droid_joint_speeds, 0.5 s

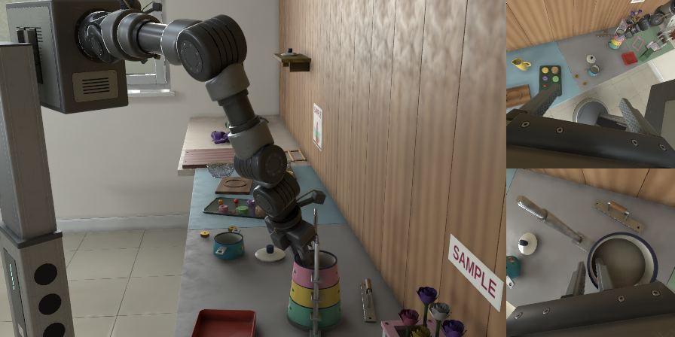R joints 19 93 -92 87 11 11 -86, 269 -683 129, 46 9 -88, 0 -99 -11, 20. L joints 131 22 -101 144 -35 -3 -33, 323 -10 532, 10 -61 -78, -96 -27 8, 110. Torso joints 928. Base. Camera -499 -1435 659, 62 74 -28, 76 -65 -2

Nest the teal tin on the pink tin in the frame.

[0.01, 0.17, 0.04, 0.20, -0.05, -0.04, -0.01, 0.82, 0.00, 0.00, 0.00, 0.01, 0.00, 0.00, 0.00, 0.00, 0.000, 0.000, 0.000, 0.000]
